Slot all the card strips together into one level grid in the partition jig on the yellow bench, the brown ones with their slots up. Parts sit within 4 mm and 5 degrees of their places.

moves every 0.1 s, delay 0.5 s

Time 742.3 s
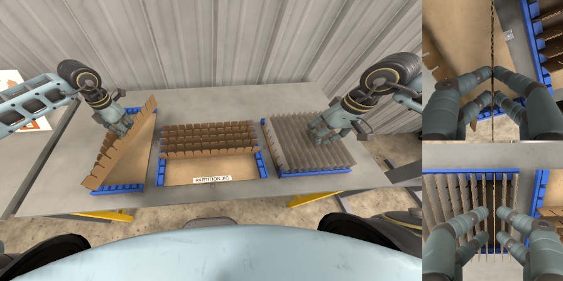C557 R588597316500600500400500493009t519488631i519513631m481513631r481487631e625541249 L419609333499600500594501465000t519506631i519493631m481493631r481507630e380552268 E496557

L559500486500525499500
L559499485500525500500
L559499486500525500500
L559499485500524499500e538498528
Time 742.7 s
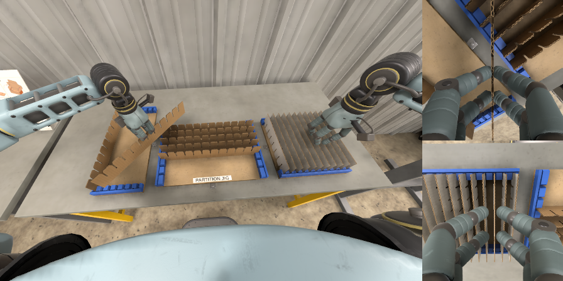C557 R588597316500600500400500493009t519488631i519513631m481513631r481487631e625541249 L440609328500600500579501439000t519506631i519493631m481493631r481507630e385553275 E496557

L558500486500524499500e541499526
L557500485500524499500
L556501486500524499500
L550508487500521499500
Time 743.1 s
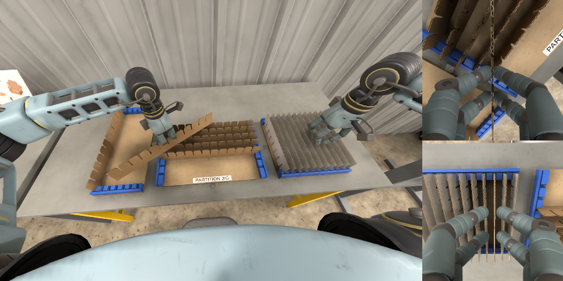C557 R588597316500600500400500493009t519488631i519513631m481513631r481487631e625541249 L461609323499600500558500419000t519506631i519493631m481493631r481507630e395554286 E496557

L542516489500518499500
L528524492500512499500
L516527495500507499500
L506524497
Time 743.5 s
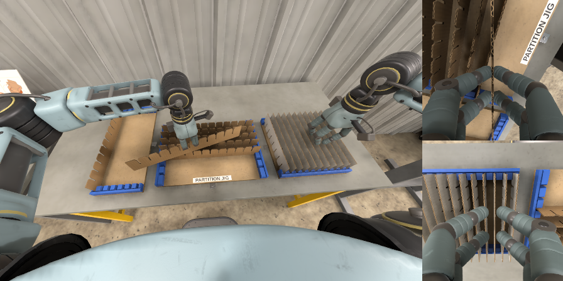C557 R588597316500600500400500493009t519488631i519513631m481513631r481487631e625541249 L482609319499600500532500405000t519506631i519493631m481493631r481507630e409553295 E496557

L501519498
L499510499
hold
hold
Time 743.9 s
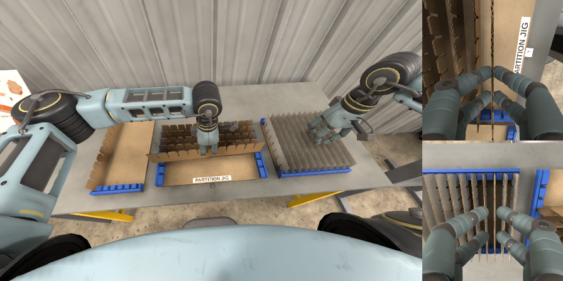C557 R588597316500600500400500493009t519488631i519513631m481513631r481487631e625541249 L497614315499600499509499400000t519506631i519493631m481493631r481507630e423556300 E496557

L499500499
hold
hold
hold
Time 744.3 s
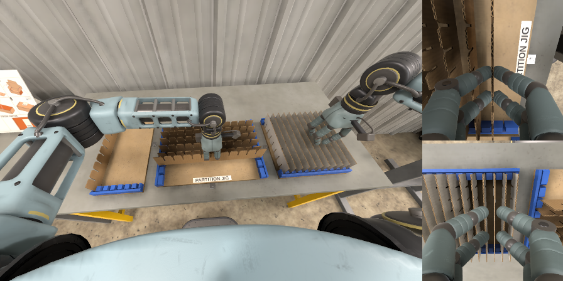C557 R588597316500600500400500493009t519488631i519513631m481513631r481487631e625541249 L499621314500600499507499400000t519506631i519493631m481493631r481507630e425559300 E496557

hold
hold
L498500499
Lr500482489
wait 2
L500503499500501500500
L500507499
L500510499
L499511499
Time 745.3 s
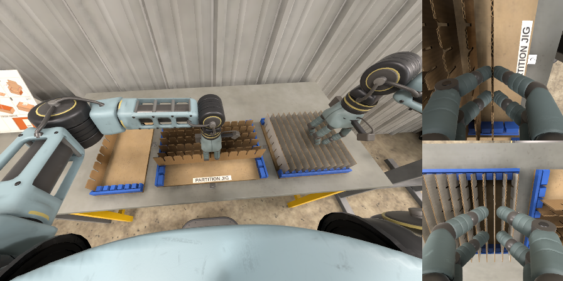C557 R588597316500600500400500493009t519488631i519513631m481513631r481487631e625541249 L499622315500600500507500400000t519506631i519493631m481493631r481507630e424559300 E496557

L499513499
L499515498
L499514498
L498512499
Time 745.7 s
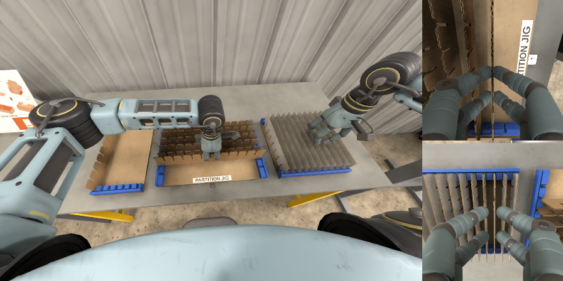C557 R588597316500600500400500493009t519488631i519513631m481513631r481487631e625541249 L499623315500600499506499400000t519506631i519493631m481493631r481507630e425560300 E496557

L497509499
L498504500501500499500
L499501499
hold
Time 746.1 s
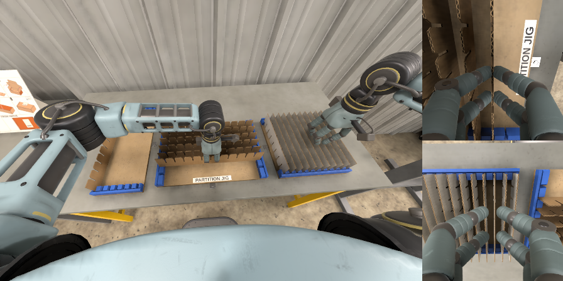C557 R588597316500600500400499493009t519488631i519513631m481513631r481487631e625541249 L499627315500600499506499400000t519506631i519493631m481494631r481507630e425562299 E496557

hold
L499500499t500491496i500514493m500514493r500486493
L499499499t500497499i500505498m500505498r500495498
Lt500501500i500499500m500499500r500501500
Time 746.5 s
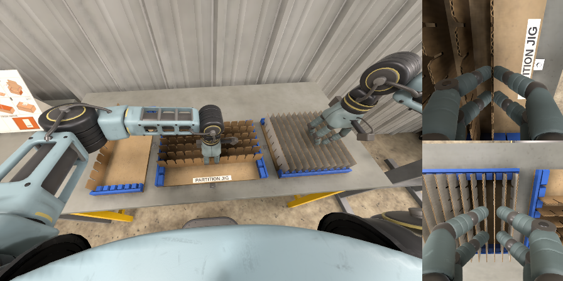C557 R588597316500600500400500493009t519488631i519513631m481513631r481487631e625541249 L499630315500600500506500400000t519506631i519493631m481493631r481507630e425563299 E496557

Lt500503500i500497500m500497500r500503500
Lt500505500i500495500m500495500r500505500
Lt500508500i500493500m500492500r500508500
Lr500506500
L499499499t500504500m500496500r500503501
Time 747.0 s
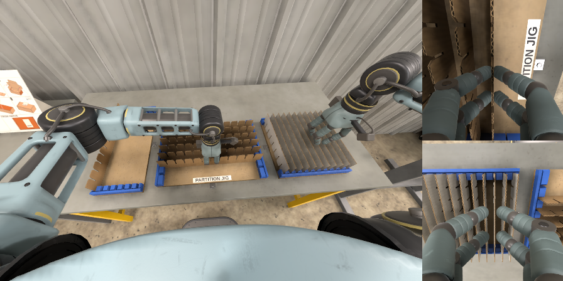C557 R588597316500600500400500493009t519488631i519513631m481513631r481487631e625541249 L499630315500600500506500400000t519507631i519492631m481493631r481508630e425563299 E496557

L499494499t500501500
L498488499
L495480500500498500500
L489474501500496500500
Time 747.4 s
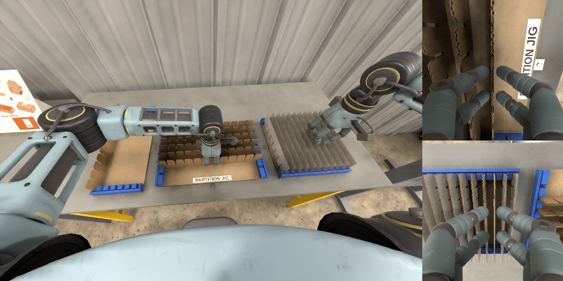C557 R588597316500600500400500493009t519488631i519513631m481513631r481487631e625541249 L499630314500600500506500400010t519514631i519487631m481487631r481514630e425563299 E496557

L477474504500491500500
L464479506500487500500
L452488509499482500500
L444495511499479500500t500499500i500501500m500501500r500499500
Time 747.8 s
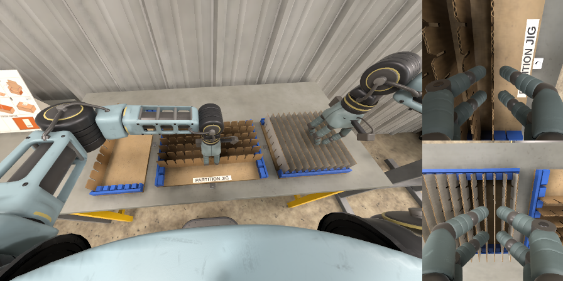C557 R588597316500600500400500493009t519488631i519513631m481513631r481487631e625541249 L499628314500600500506500400015t519516631i519484631m481485631r481515631e425562299 E496557

L440498511500477501500t500496499i500506498m500506498r500494498
L439499511500476501500t500497500i500503500m500503500r500497500
L439500511500476501500t500496499i500507498m500507498r500493498
L439500512500476500500t500501501i500499501m500499501r500501501
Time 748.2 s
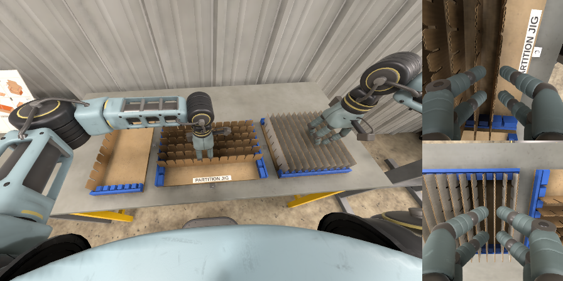C557 R588597316499600500400499493009t519488631i519513631m481513631r481487631e625541249 L491620316500600501517500402016t519516631i519484631m481485631r481515631e418558298 E496557

L439500512500477500500t500496499i500506498m500506498r500494498
L439500511500477501500t500501500i500498501m500498501r500503501
L439500511500477501500r500502501
L439500511500476501500
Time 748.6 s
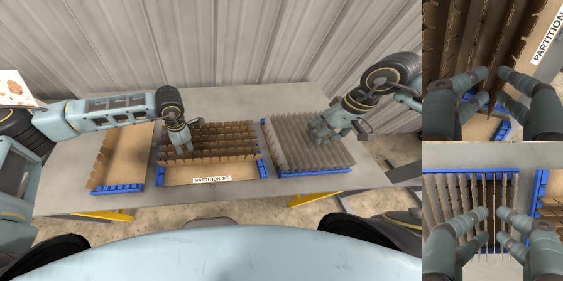C557 R588597316499600500400499493009t519488631i519513631m481513631r481487631e625541249 L471619321500600500544500410009t519513631i519488630m481488630r481512631e402557291 E496557

L439500512500476501500
L439500512500476501500r500501500
L439500511500476501500
L439499511500476500500
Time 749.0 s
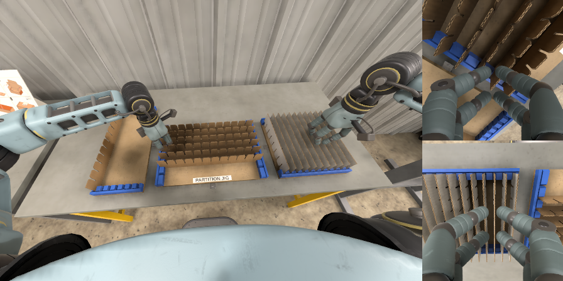C557 R588597316499600500400499493009t519488631i519513631m481513631r481487631e625541249 L450619325501600500567500426005t519511630i519490630m481490630r481510630e390556280 E496557

L439499512500477500500e491494485
L440499512500477501500
L440499512500477501500
L441501511500477501500
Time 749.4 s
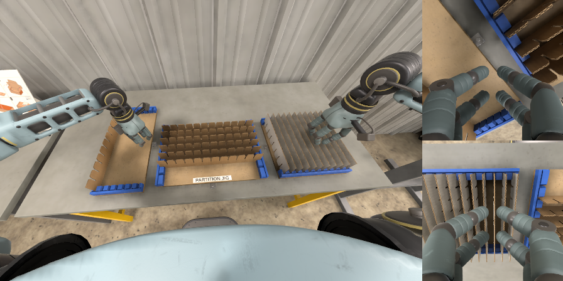C557 R588597316499600500400499493009t519488631i519513631m481513631r481487631e625541249 L428619330500600500586500448009t519513631i519488631m481488631r481512631e382555271 E496557

L444504510501478501500
L450509509501480501500
L462511507501485501500
L474511505500490501500
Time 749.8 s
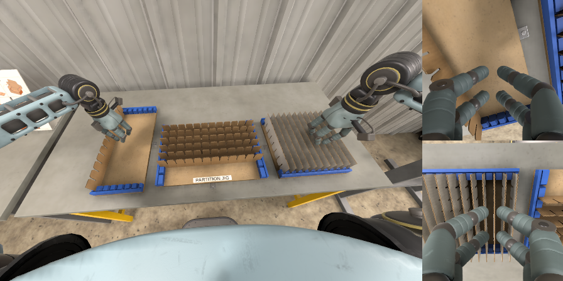C557 R588597316500600500400500493009t519488631i519513631m481513631r481487631e625541249 L407619335501600499597499474009t519513631i519488631m481488631r481512631e379554265 E496557

L486507503500495501500
hold
L499500499
hold
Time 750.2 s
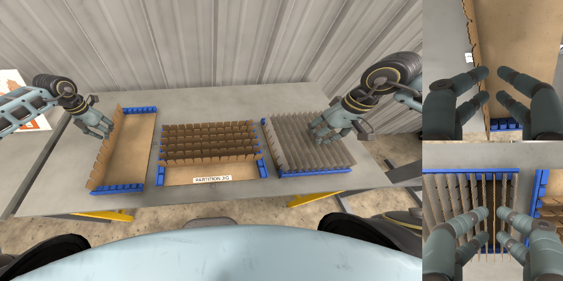C557 R588597316500600500400500493009t519488631i519513631m481513631r481487631e625541249 L388621338501600500600499500009t519513631i519488631m481488631r481512631e378554263 E496557

hold
hold
hold
L501499499
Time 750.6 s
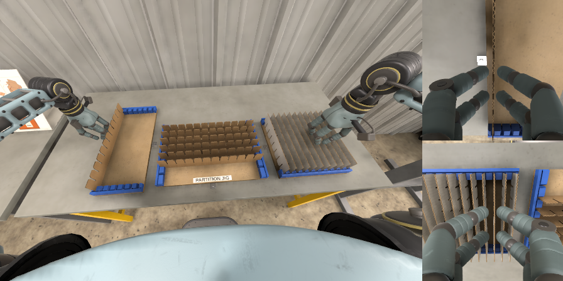C557 R588597316500600500400500493009t519488631i519513631m481513631r481487631e625541249 L383623340500600499600500507009t519513631i519488631m481488631r481512631e379555264 E496557

L502499499
hold
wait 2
L500507499
L500515499
